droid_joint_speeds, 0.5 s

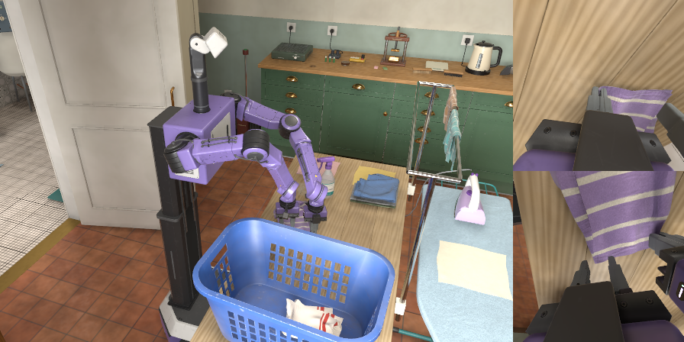R joints 110 -3 32 97 -55 -38 -25, 426 -34 851, 1 0 -100, 94 35 1, 36. L joints 79 6 63 62 -67 -71 8, 533 21 815, -1 -1 -100, -93 -37 1, 3. Torso joints 841. Base. Camera 761 -1435 2032, -27 80 -53, 95 31 -1

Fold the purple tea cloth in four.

[0.00, 0.00, 0.00, 0.00, 0.00, 0.00, 0.00, 0.62, 0.01, 0.00, -0.01, 0.03, -0.01, 0.01, 0.03, 0.94, 0.000, 0.000, 0.000, 0.000]
